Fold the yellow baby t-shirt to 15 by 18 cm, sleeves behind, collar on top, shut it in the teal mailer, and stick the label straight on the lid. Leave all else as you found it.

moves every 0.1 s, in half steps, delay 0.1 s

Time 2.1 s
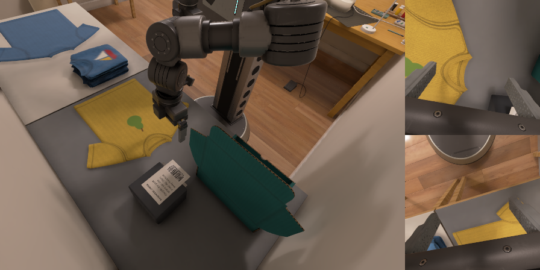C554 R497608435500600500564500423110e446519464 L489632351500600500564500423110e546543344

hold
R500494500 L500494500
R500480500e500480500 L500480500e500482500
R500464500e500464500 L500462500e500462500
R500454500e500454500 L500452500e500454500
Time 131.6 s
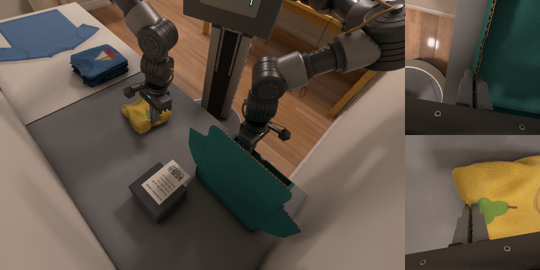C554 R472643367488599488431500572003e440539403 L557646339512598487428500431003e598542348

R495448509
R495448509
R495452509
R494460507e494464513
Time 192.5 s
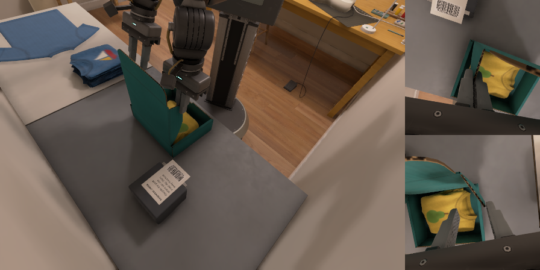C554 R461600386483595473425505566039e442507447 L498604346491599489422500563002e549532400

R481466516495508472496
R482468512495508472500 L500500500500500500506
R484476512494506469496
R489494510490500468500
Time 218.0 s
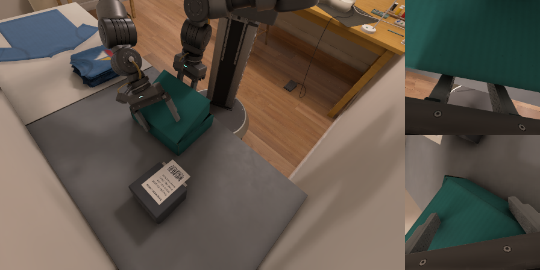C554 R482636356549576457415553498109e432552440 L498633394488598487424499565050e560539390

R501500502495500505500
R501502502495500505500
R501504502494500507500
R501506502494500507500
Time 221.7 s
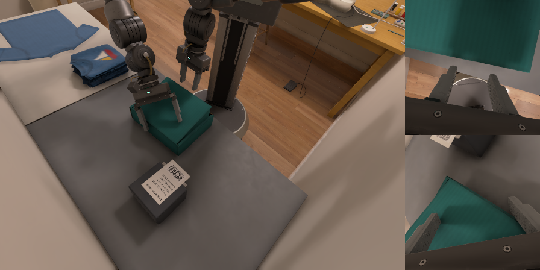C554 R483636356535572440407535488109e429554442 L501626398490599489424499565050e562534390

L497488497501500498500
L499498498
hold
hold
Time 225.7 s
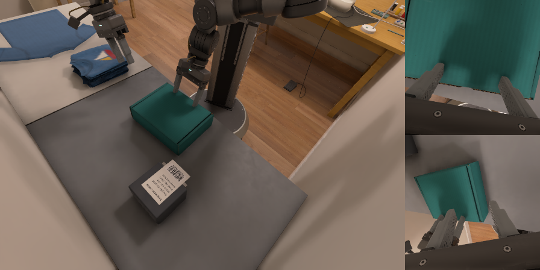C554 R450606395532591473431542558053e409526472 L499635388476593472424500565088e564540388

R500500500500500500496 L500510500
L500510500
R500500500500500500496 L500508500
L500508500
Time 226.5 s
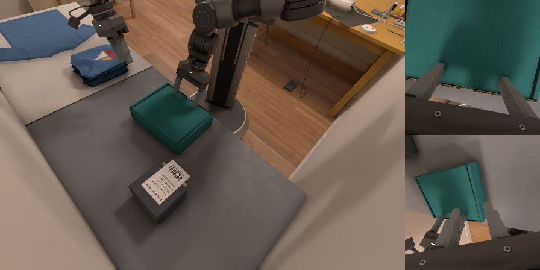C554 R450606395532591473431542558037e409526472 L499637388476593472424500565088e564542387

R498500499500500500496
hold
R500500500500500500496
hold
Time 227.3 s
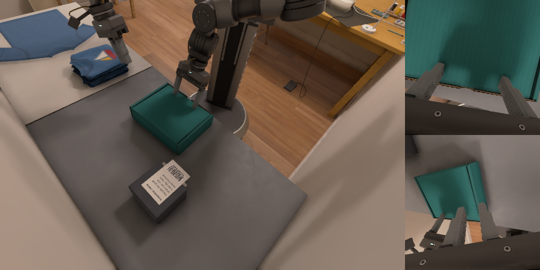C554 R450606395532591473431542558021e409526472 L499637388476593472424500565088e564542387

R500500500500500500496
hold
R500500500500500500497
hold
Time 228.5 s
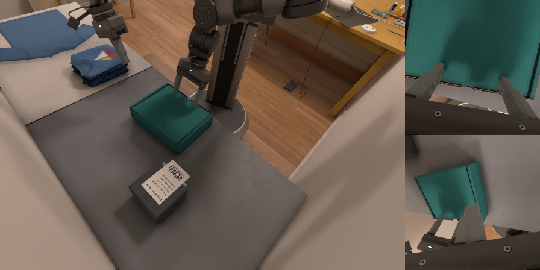C554 R450606395532591473431542558000e409526472 L499634388476593472424500565088e565539387

L500464492502488515500
L505468483504484524496
L508470471505482526500
L513472460505480526496
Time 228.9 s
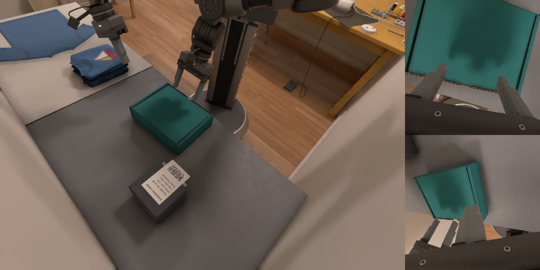C554 R450606395533591473431543558000e409526472 L499626386469591471420491559080e571536385

L512472454505480528500
L515476450505480528496
L516478446505480526500
L515482444505482526496
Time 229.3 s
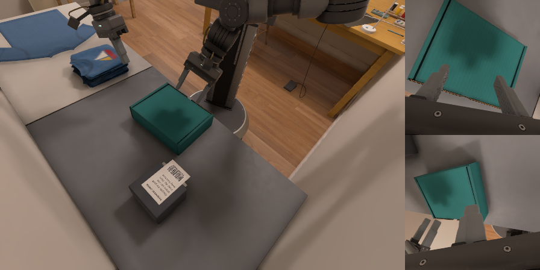C554 R450606395532591473431542558000e409526472 L501620377456584469416473546072e586538379

L515486444505482528500e570524486
L514492448507480529496
L512494447507478529500
L511500445504478530496
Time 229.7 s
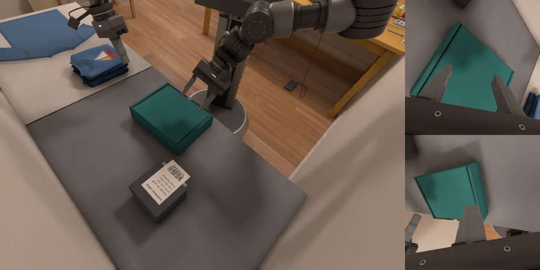C554 R450606395532591473431542558000e409526472 L504617365444576466417454532064e600543376

L510502439504478530500
L512506439506478531496
L510506439504478530500
L510508440504478530496
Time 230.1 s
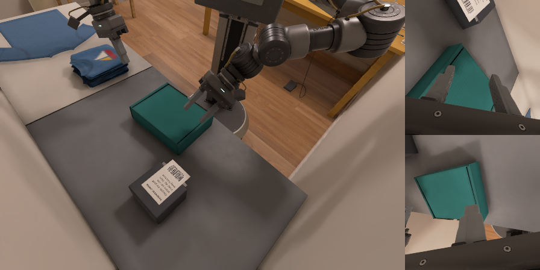C554 R450606395532591473431542558000e409526472 L507618352435564459425436517056e612553375

L507510442504480530500e528544505
L504510447504480530496e517548507
L500510452504478530500e512552507
L496514460505480528497
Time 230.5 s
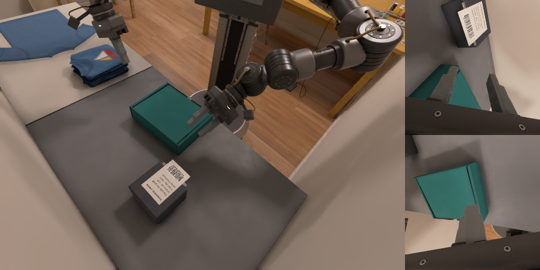C554 R450606395532591473431542558000e409526472 L508619340430552451439421503048e618564376

L493516463504482524500
L490520468503486519500
L487524470504488518500
L487528470504486518496
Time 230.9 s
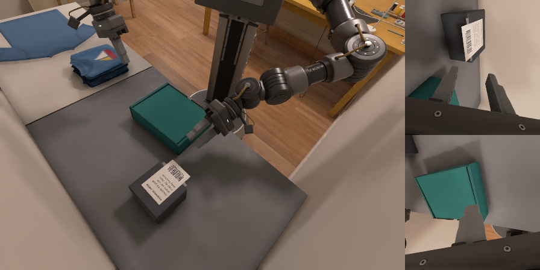C554 R450606395532591473431542558000e409526472 L507623331429541443455411493045e617574378

L487528470503486519500
L489528472503486519500
L488524476502486517500
L491520481502486517497
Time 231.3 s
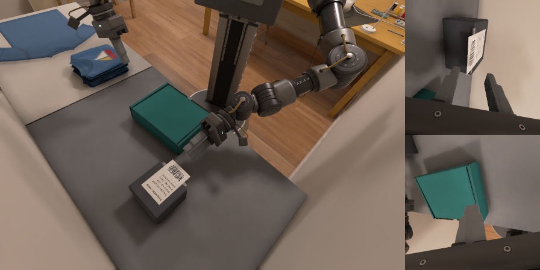C554 R450606395532591473431542558000e409526472 L504629325429533437468406486041e612583380

L493512488504488518500
L498508493502490515500
R502498501 L499502498502494509500
hold
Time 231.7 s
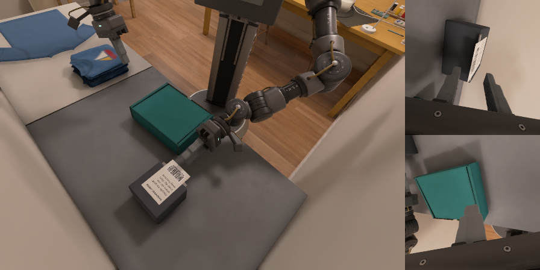C554 R450606395532591473431542558000e409526472 L502632322432526432481404482038e608590383

hold
hold
L497502495498500499497
L492502490498500501495
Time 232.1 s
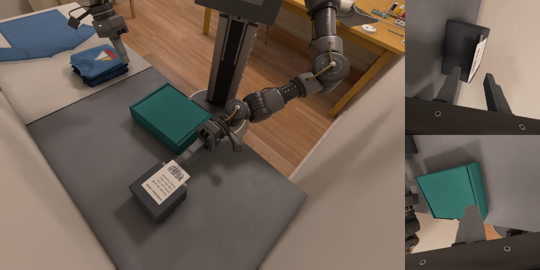C554 R450606395532591473431542558000e409526472 L502632322432526431482403481038e608591383

L486506484
L480506480499498502500
L477506477498500501500
L479506478498500501496e462502504
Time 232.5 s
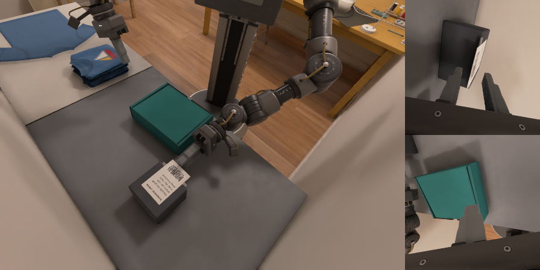C554 R450606395532591473431542558000e409526472 L499633318432524431483403483033e603592384

L484506481
L489502489499498502500
L495502495
hold
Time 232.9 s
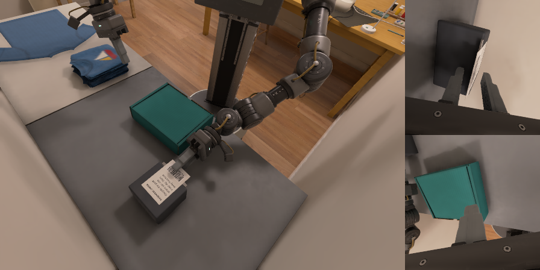C554 R450606395532591473431542558000e409526472 L496635314432523430484403484029e597593385

hold
L502500501500500500496
hold
hold
L500500500500500500496
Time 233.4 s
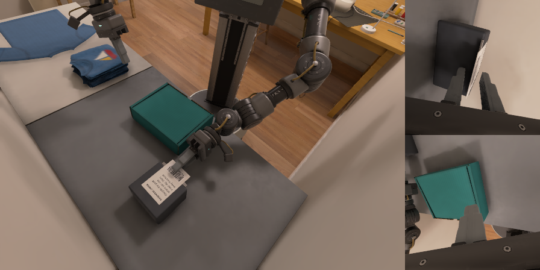C554 R450606395532591473431542558000e409526472 L496635314432523430485403484025e597593385

hold
hold
L500498500500500500496
hold
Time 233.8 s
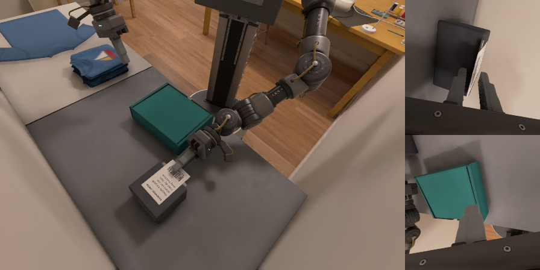C554 R450606395532591473431542558000e409526472 L496635314432523430484403483017e597593385

L500498500498500499496
hold
L500500500500500500497
hold
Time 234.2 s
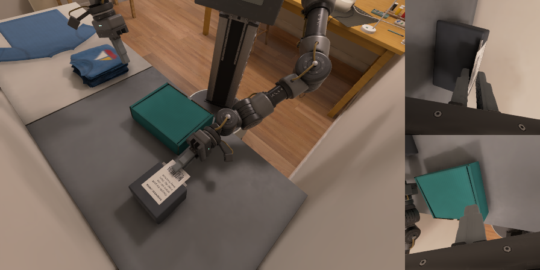C554 R450606395532591473431542558000e409526472 L496634314432522430484403484009e596593385

L500500500500500500497
hold
L500502500500502500497
hold
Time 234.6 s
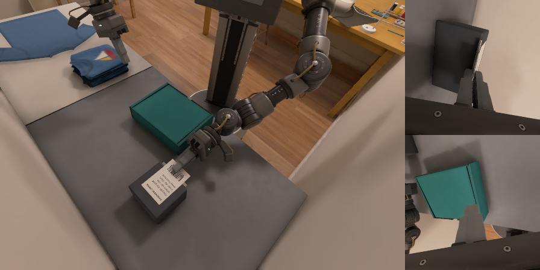C554 R450606395532591473431542558000e409526472 L496633314432521430485402485001e596593385

L501510502502500499500
hold
hold
hold
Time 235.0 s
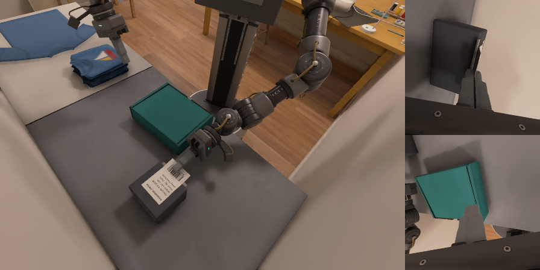C554 R450606395532591473431542558000e409526472 L496633314432521430486402485000e597593385

hold
hold
hold
hold
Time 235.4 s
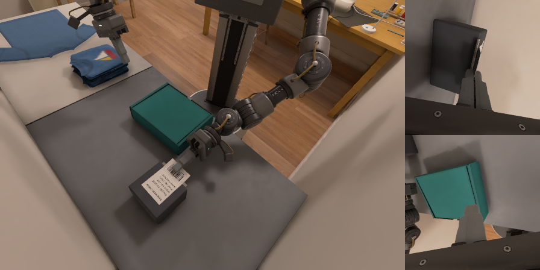C554 R450606395532591473431542558000e409526472 L496633314432521430486402485000e596593385

hold
L501506502
L503504503503500497500
L503500505505500495500
L505496505
L506492508
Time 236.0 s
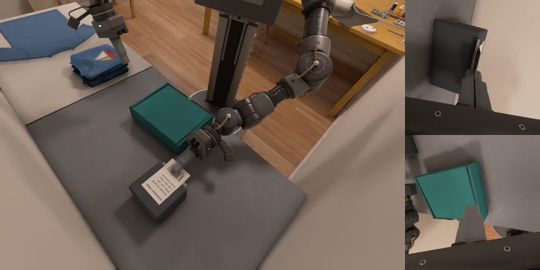C554 R450606395532591473431542558000e409526472 L496633314432523430484403484000e597592385

L506488508
L505486503501500498500
L503488503
L503490503502500499500
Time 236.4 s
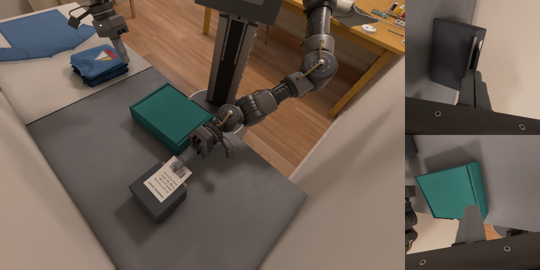C554 R450606395532591473431542558000e409526472 L497631316432524430483403483000e600591384

L501490504
L503488503502500499500
L503490503
L504492501501500498500
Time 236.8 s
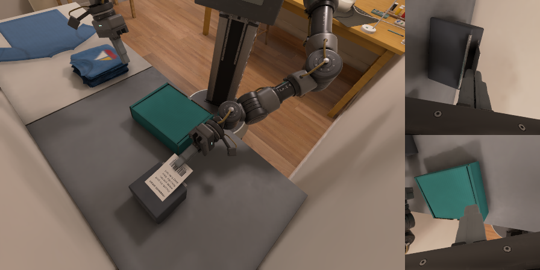C554 R450606395532591473431542558000e409526472 L497629316433526431482403481000e601589383

hold
hold
hold
L500492506
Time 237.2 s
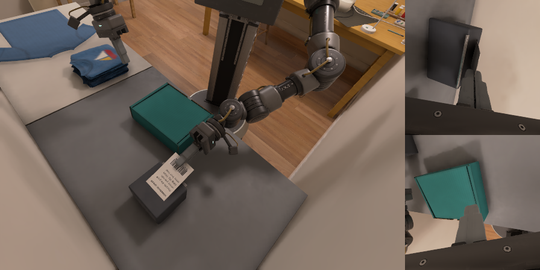C554 R450606395532591473431542558000e409526472 L498628316433527431481404481000e602588382

L503482511
L506470518
L508464525
L509464529e525480492
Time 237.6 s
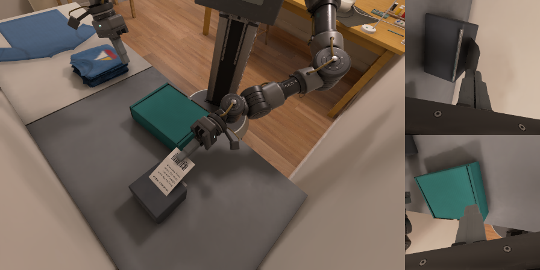C554 R450606395532591473431542558000e409526472 L498624319433527431481404481000e605586381

L509468536499500502500e523480492
L509476542499498502500e524490496
L509482550e523498500
L511486561500498500500e522500502
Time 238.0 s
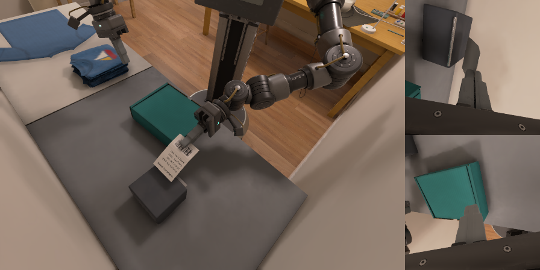C554 R450606395532591473431542558000e409526472 L501618327433526430482404481000e610583380

L512488572
L510490577500498500500
L508490579
L502492577500498500500
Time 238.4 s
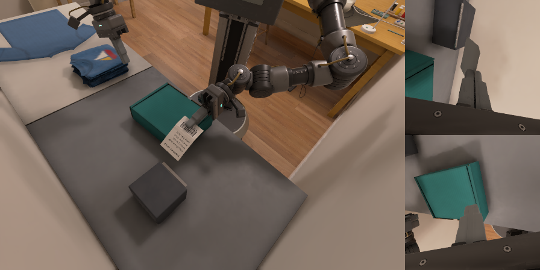C554 R450606395532591473431542558000e409526472 L503615343434527430482404480000e614584380

L499494574e483508502
L491498572498498499500e467508501
L485502571498498501500e451512504
L481506571e434514505
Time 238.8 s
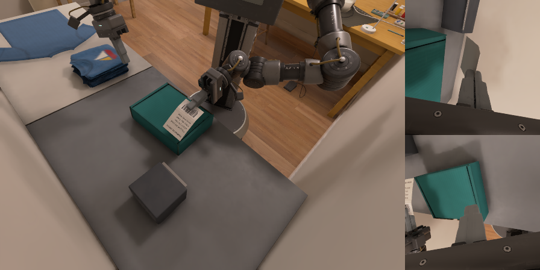C554 R450606395532591473431542558000e409526472 L503614359435527429482404480000e612586381

L479508571500498500500e415512508
L478508567500496500500e404524520
L477510562e411554538
L480514553e446602564
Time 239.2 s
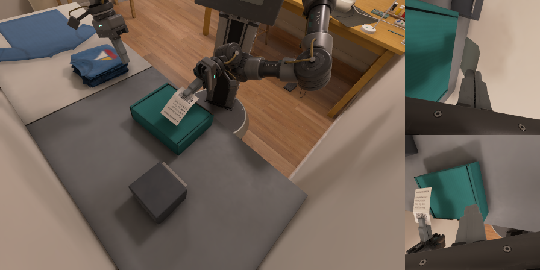C554 R450606395532591473431542558000e409526472 L499616374436527428483404480000e596589383

L484516535498496499500e479622577
L489518520e493594564
L491520512e495554540
L490518508e500530525
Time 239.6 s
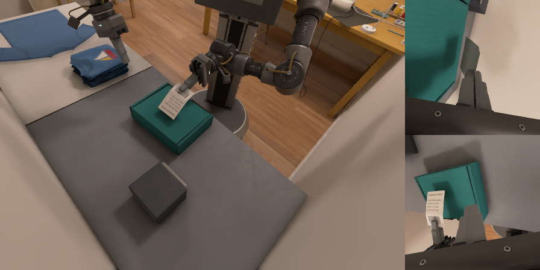C554 R450606395532591473431542558000e409526472 L496620381437527427482404480000e590609396

L493514504e502522517
L498508501e503512511
L500504500
hold
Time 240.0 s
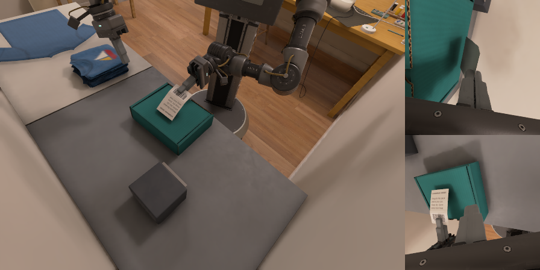C554 R450606395532591473431542558000e409526472 L494622382437526427483404480000e590614400

hold
R503502497503500503510 L498500499
R506502493504500507508 L497500497e502510507
R514504485506500508500 L495502495e505516512
